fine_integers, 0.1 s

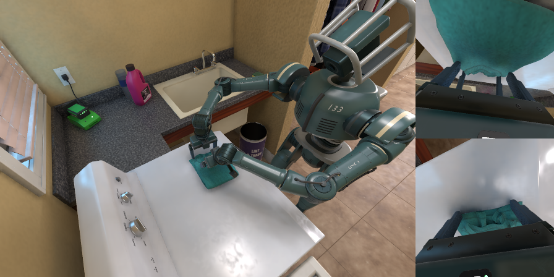R 525 -239 953, 1 -4 -100, -100 8 -1, 109. L 523 -147 983, 0 -57 -82, 100 -4 3, 104. Base. Camera 761 340 1686, -29 -64 -71, -87 48 -8
52465,-23892,95257,21156,-22918,578,10897,52316,-14725,98277,19140,18236,-5707,10374,0,0,0

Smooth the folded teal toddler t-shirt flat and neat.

52507,-23946,95050,21135,-22917,601,10898,52344,-15142,97573,19164,18137,-5793,10374,0,3,-2
